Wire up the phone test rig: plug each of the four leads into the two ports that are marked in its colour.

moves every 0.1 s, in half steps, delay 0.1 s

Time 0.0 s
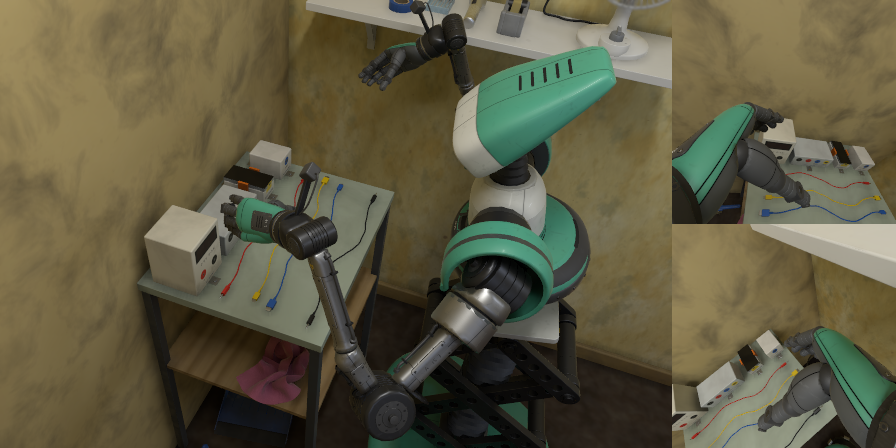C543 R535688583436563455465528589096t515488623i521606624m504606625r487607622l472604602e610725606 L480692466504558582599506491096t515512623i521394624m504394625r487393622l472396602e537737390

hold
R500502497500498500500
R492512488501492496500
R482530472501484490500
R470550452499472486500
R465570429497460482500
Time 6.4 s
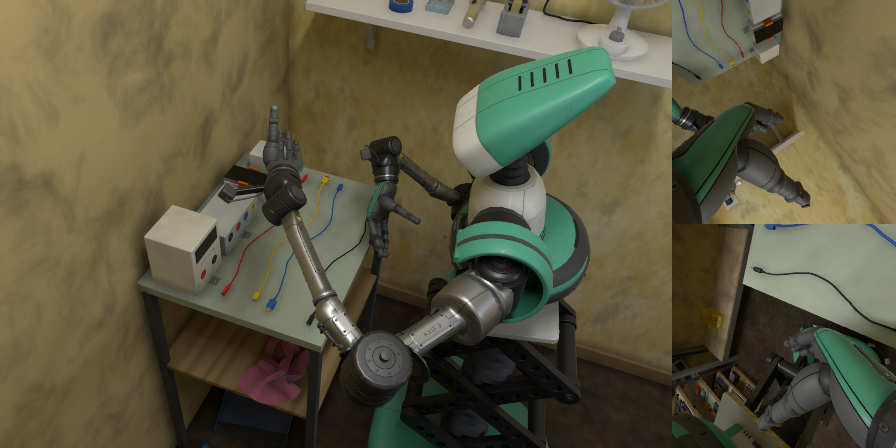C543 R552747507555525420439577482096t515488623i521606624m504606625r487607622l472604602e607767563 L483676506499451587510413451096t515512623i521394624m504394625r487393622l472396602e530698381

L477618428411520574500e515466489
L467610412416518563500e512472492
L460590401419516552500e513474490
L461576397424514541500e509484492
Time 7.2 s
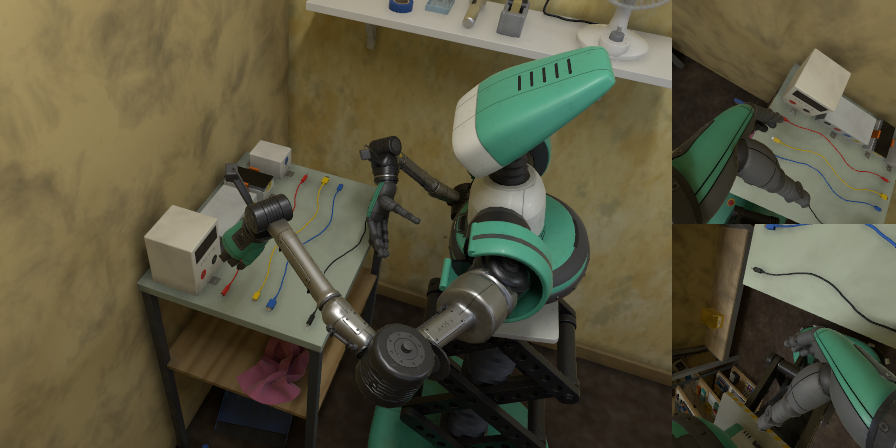C543 R552746507555525420439577482096t515488623i521606624m504606625r487607622l472604602e607767563 L472718471520564574577442528096t515512623i521394624m504394625r487393622l472396602e536687377

L489510457475502508500
L494506479486500504500
L498502493
hold
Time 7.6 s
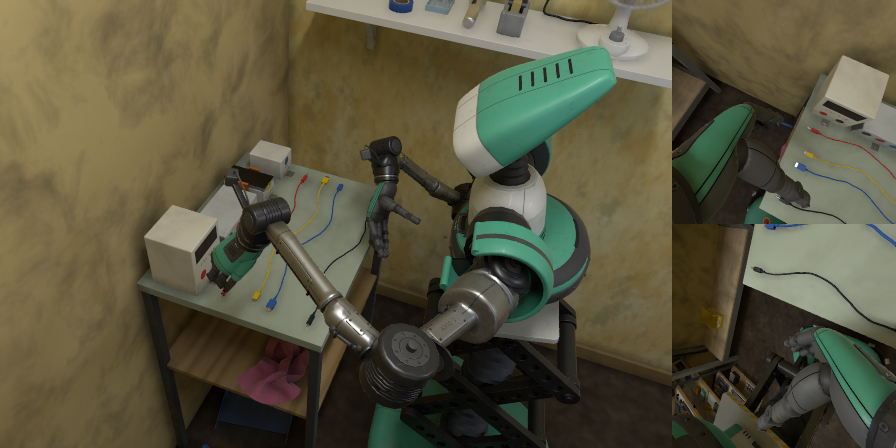C543 R552747507555525420439577482096t515488623i521606624m504606625r487607622l472604602e608767563 L469721461517578560581454537096t515512623i521394624m504394625r487393622l472396602e536687376

L502498501
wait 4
L502498501
hold
hold
hold
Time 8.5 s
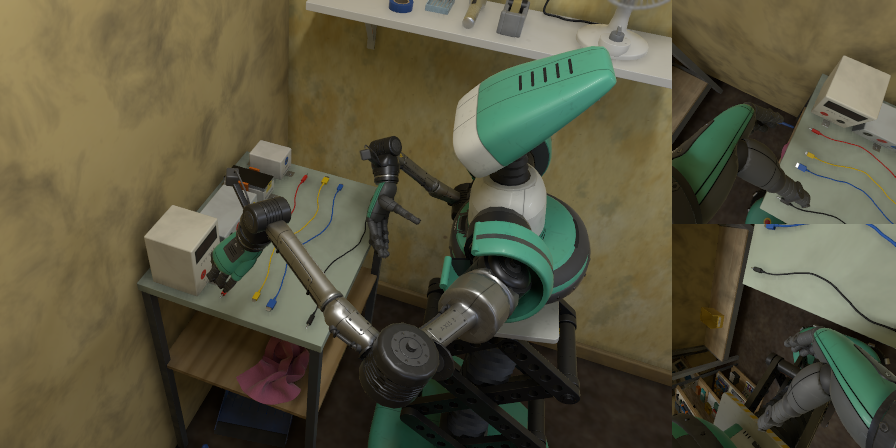C543 R552747507555525420439577482096t515488623i521606624m504606625r487607622l472604602e608767563 L469721461517578560581454537096t515512623i521394624m504394625r487393622l472396602e536687376

B500499498
B498494490
B495486477
B491477461
L505496509 B488470447
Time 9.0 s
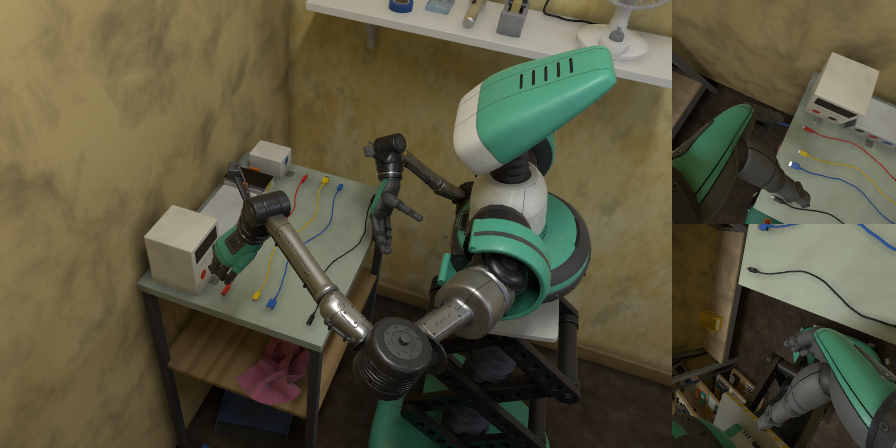C543 R555747512552525418439578485096t515488623i521606624m504606625r487607622l472604602e611767565 L470722469520578560582453533096t515512623i521394624m504394625r487393622l472396602e535687381

B486463436
B484459429
B482456424
B481456423
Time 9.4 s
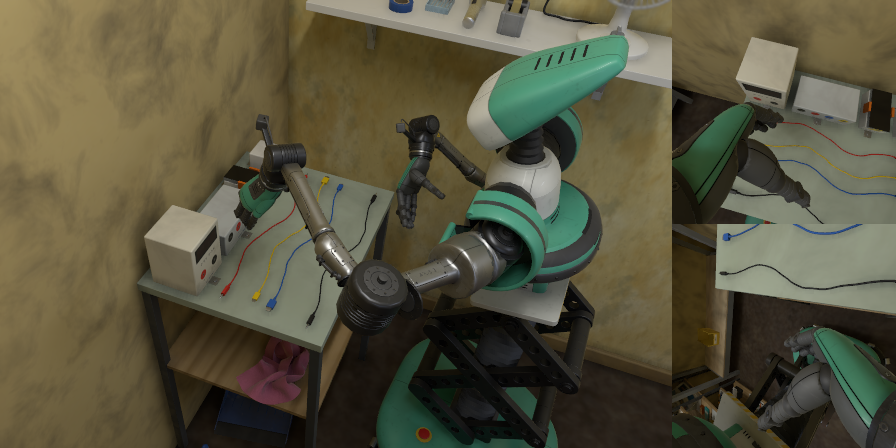C543 R572747536536525410437578497096t515488623i521606624m504606625r487607622l472604602e635767577 L481721510530578555587454518096t515512623i521394624m504394625r487393622l472396602e528687408

B482458425
B484461431
B487466440
B490472452
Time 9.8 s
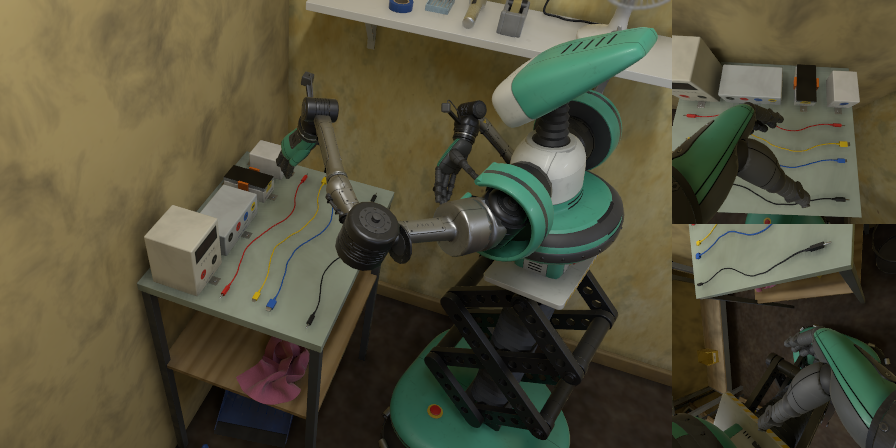C543 R597746558516525405437577510096t515488623i521606624m504606625r487607622l472604602e667767584 L502721551541578547589454500096t515512623i521394624m504394625r487393622l472396602e526687442

B493480465
B496489480
hold
hold
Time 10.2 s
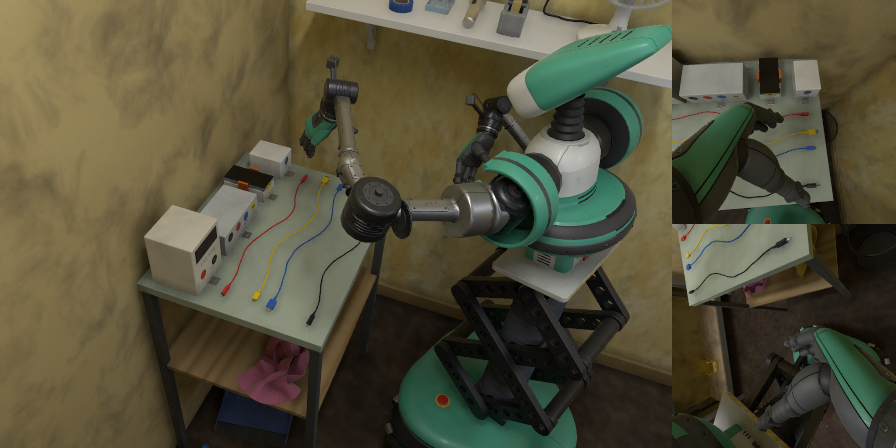C543 R608746565508525403438577515096t515488623i521606624m504606625r487607622l472604602e683767586 L513721567545578543589454492096t515512623i521394624m504394625r487393622l472396602e528687459

hold
hold
hold
hold
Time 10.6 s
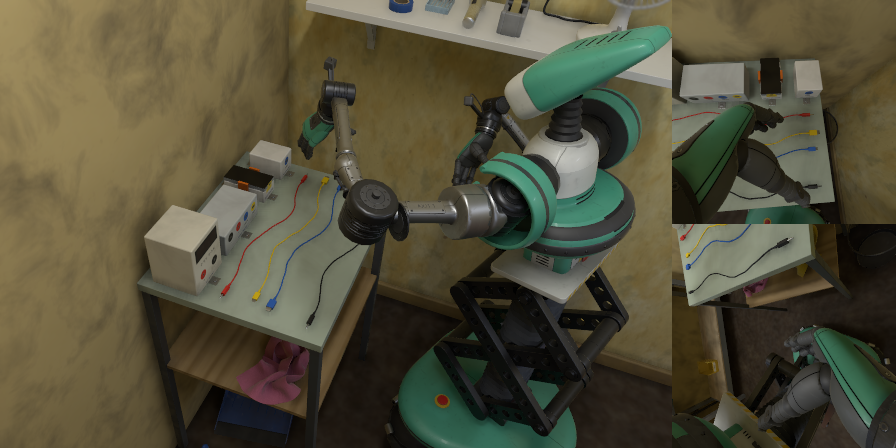C543 R607747565508525404439577515096t515488623i521606624m504606625r487607622l472604602e683767586 L512721566545578544588454492096t515512623i521394624m504394625r487393622l472396602e528687459

hold
hold
hold
hold
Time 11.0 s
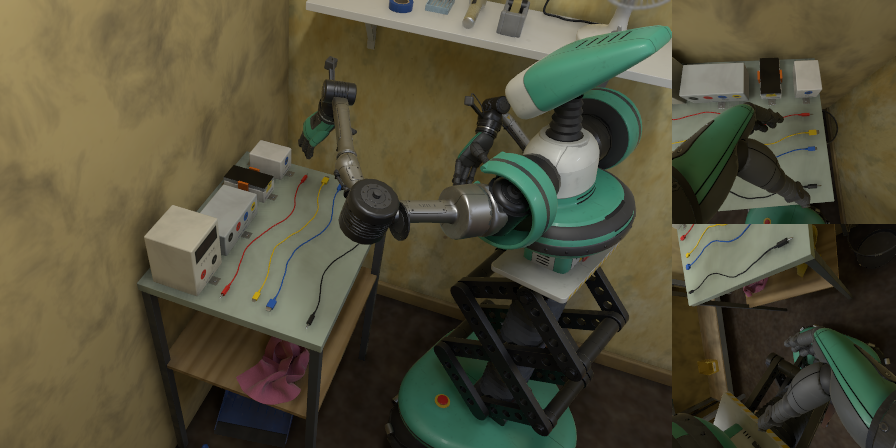C543 R607747565508525404439577515096t515488623i521606624m504606625r487607622l472604602e683767586 L512721566545578544588454492096t515512623i521394624m504394625r487393622l472396602e528687459

hold
Li499500500m500507500r500502500
Li497500500m500533494r500520501l501508504
Li495500500m501556473r501552487l503537506
Li495500500m502552457r502563457l507561486
Lm502529460r502543447l506555457
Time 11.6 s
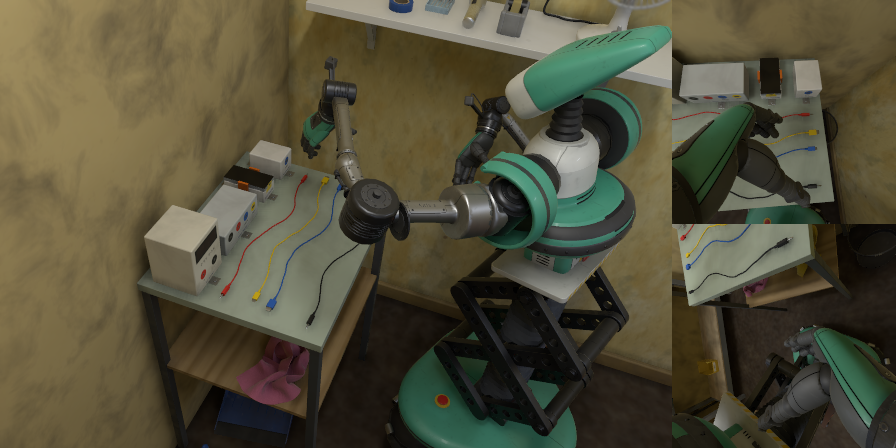C543 R607747565508525404439577515096t515488623i521606624m504606625r487607622l472604602e683767586 L512721566545578544588454492086t515512623i518394624m504427618r488417622l473408607e528687459

Lr502515460l505527453
Lm501502491r501501486
Lm500500494r500500498l500499491
Lm500500496r500500497l500500497
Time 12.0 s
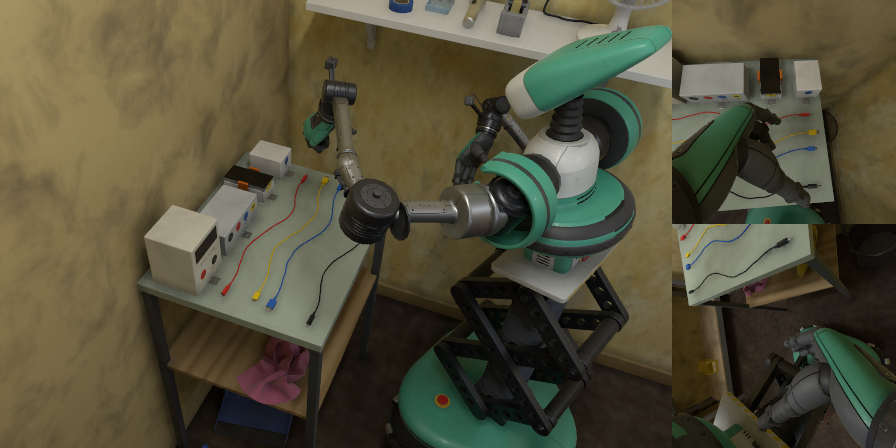C543 R607747565508525404439577515096t515488623i521606624m504606625r487607622l472604602e683767586 L512721566545578544588454492072t515512623i515395624m506456578r490460569l479461562e528687459

Lt500498501i500506502
L503510505496502505500t500493502i500513502l500500499
L508526515492504509500t500488501i500516498
L517552530486506520500t500487501i500512496
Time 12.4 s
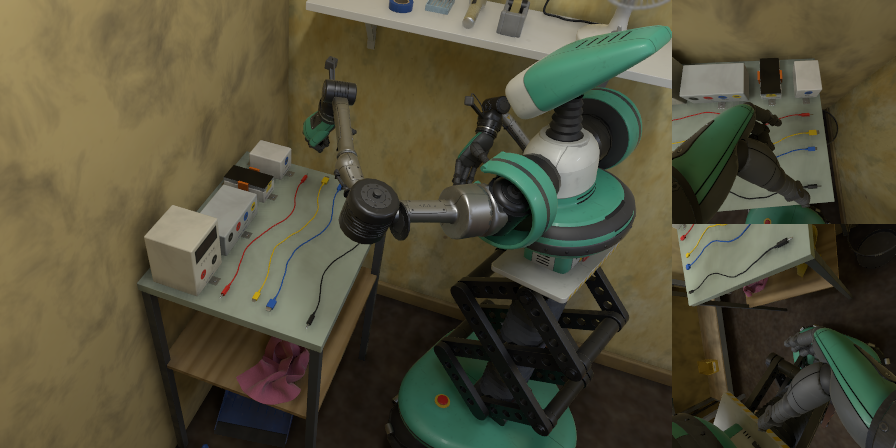C543 R607746565508525404439577515096t515488623i521606624m504606625r487607622l472604602e683767586 L512722566544579543589455492067t515510624i515400625m506456574r490460567l478461560e528687460

L524576543481508529500t500490500i500509489
L529594553476510535500i501511484
L530600554473512535500t500499497i501511487
L530600551475512536500t500495493i501510493e493500599
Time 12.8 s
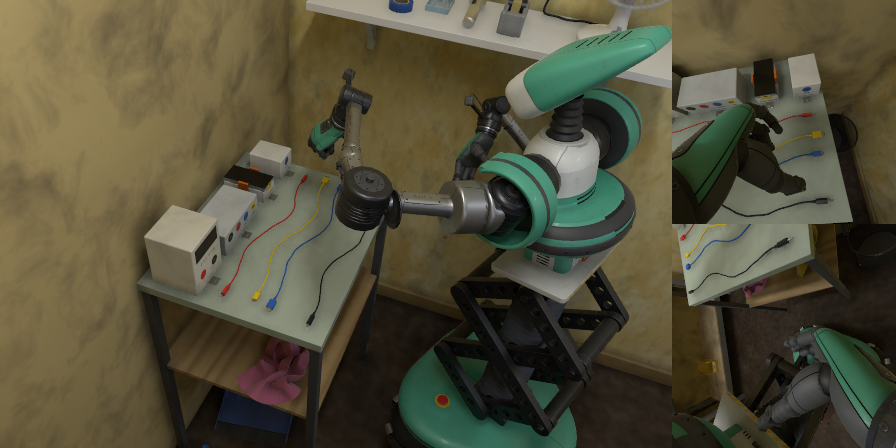C543 R607747565508525404439577515096t515488623i521606624m504606625r487607622l472604602e683767586 L516737574531590530595470491044t515496625i515418615m506456574r490460566l479461560e525687471

L527596546476512535500t501490486i501510499e499506598
L520588535480510530500t501489484i501505500e503510586
L513580522482508524500t501490488i501505500
L505560509487506518500t500491494i500503500
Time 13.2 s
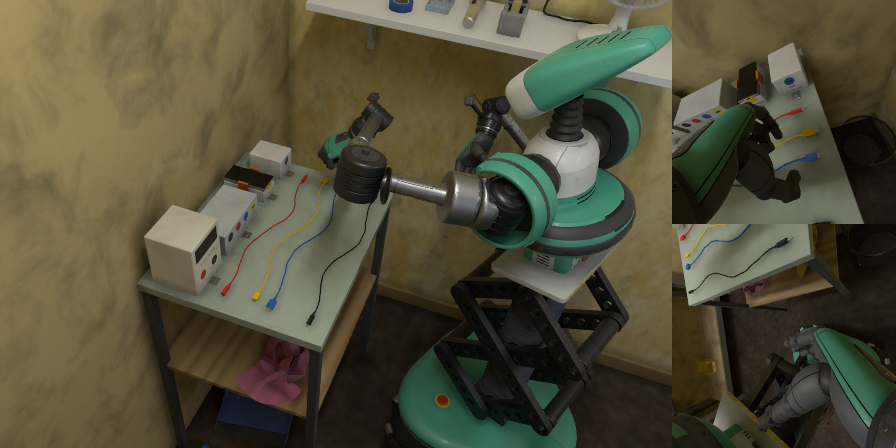C543 R607747565508525404439577515096t515488623i521606624m504606625r487607622l472604602e683767586 L520757582511599512599491486028t516486612i517431608m506456574r490460566l479461560e525688490

L503540503493504512500t501490498
L502518501t500496499i500502499
L500506500500500503500t501492497i502510495m500500498r500500498l500500498
L500500500t500502500i500501500m499500500r500500499l501500500
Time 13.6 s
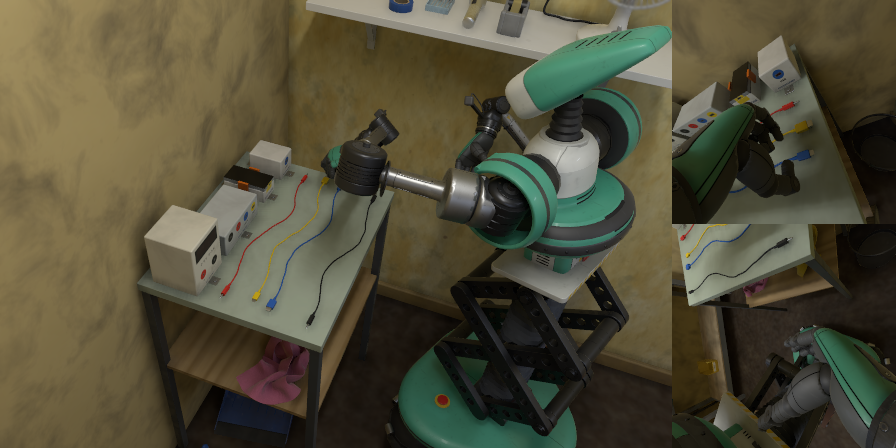C543 R607746565508525404439577515096t515488623i521606624m504606625r487607622l472604602e683767586 L521766583502600505599499483016t517476607i517433608m506456574r490460566l479461560e525691497

Lt501497500m500500501
Lt500496499i500501500m500500501l501500500
L501508498t500498501i499498501r500500501l500500501
L501520498498500499500t500499500i500498500
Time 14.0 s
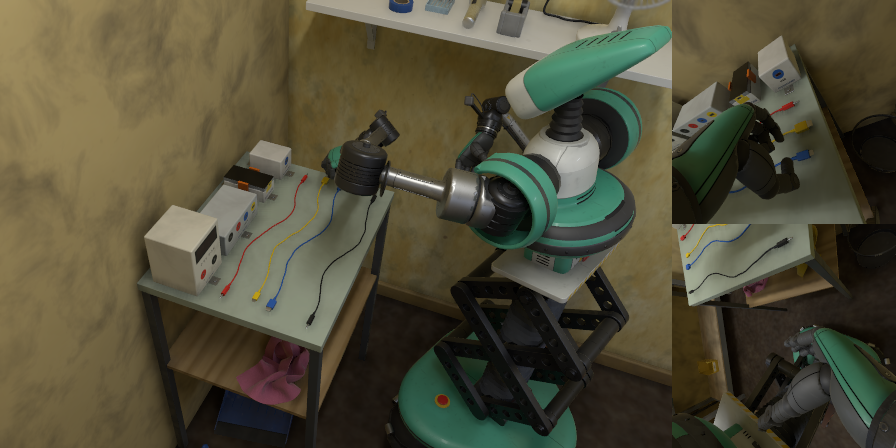C543 R607747565508525404439577515096t515488623i521606624m504606625r487607622l472604602e683767586 L521766583501600506599500484013t517474606i518435607m506457574r490460565l479461559e525691497

L503536500t500501501
L503546500497502500500
L503546500
L502536501
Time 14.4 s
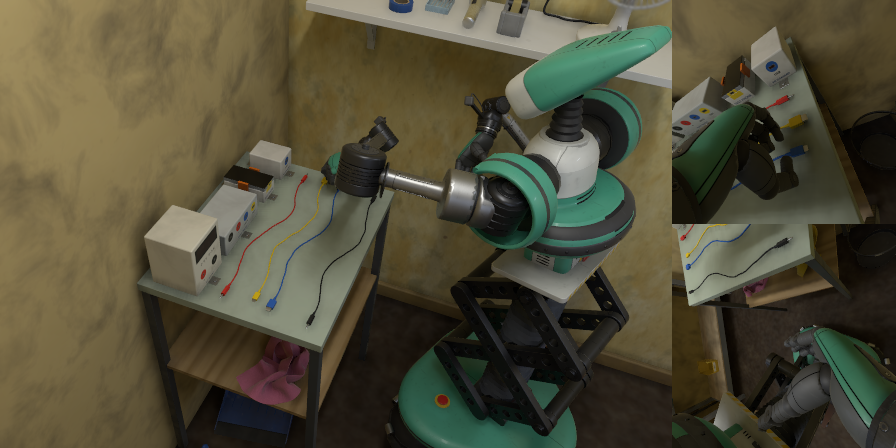C543 R607747565508525404439577515096t515488623i521606624m504606625r487607622l472604602e683767586 L521773583502600504599499483011t517472606i518434607m506457574r490460566l479461560e526694499

L502524501
L500516500
L500508500
hold
